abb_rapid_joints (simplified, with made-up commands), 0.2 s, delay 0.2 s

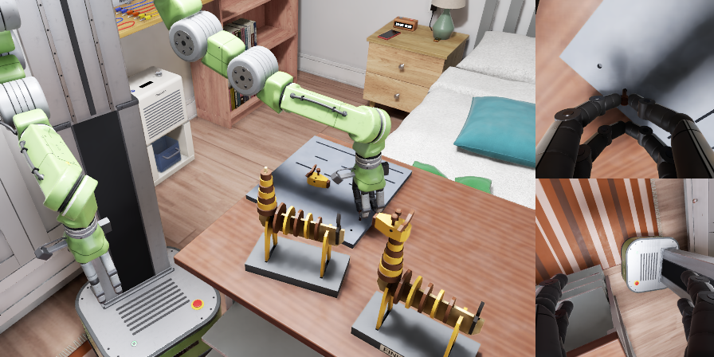R joints 3 -38 96 30 135 127 -49, 389 -194 92, -23 0 -97, -97 1 23, 126, tips 18 -74 147, 18 74 147, -18 74 147, -18 -74 147. L joints 20 31 29 26 25 -97 -20, 616 429 50, 5 8 -99, -87 50 0, 5, tips 19 10 147, 18 -11 146, -18 -4 146, -18 6 146. Torso joints 798. Base. Camera 1160 -315 855, -62 48 -62, 63 78 -3
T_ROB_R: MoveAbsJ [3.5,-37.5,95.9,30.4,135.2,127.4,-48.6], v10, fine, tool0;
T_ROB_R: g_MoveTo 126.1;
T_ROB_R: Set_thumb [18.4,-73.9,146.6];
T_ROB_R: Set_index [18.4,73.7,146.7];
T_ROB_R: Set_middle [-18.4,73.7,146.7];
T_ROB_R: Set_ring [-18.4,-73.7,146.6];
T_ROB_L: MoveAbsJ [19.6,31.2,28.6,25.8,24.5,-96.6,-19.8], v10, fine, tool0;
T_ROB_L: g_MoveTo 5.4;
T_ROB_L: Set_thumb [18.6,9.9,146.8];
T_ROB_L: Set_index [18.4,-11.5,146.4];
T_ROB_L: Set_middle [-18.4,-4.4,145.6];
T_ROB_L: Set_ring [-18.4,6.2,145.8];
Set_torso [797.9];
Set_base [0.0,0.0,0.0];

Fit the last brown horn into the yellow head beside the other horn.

T_ROB_R: MoveAbsJ [3.5,-37.7,96.0,30.5,135.2,127.4,-48.6], v10, fine, tool0;
T_ROB_R: Set_thumb [18.4,-73.8,146.7];
T_ROB_R: Set_index [18.4,73.6,146.7];
T_ROB_R: Set_middle [-18.4,73.6,146.7];
T_ROB_R: Set_ring [-18.4,-73.2,147.2];
T_ROB_L: MoveAbsJ [21.0,16.3,46.9,32.1,30.6,-110.1,-10.8], v400, fine, tool0;
T_ROB_L: g_MoveTo 0.0;
T_ROB_L: Set_thumb [18.6,-13.6,133.2];
T_ROB_L: Set_index [18.4,22.8,125.8];
T_ROB_L: Set_middle [-18.4,25.4,125.8];
T_ROB_L: Set_ring [-18.4,-23.6,126.0];
Set_base [-0.2,0.0,0.0];
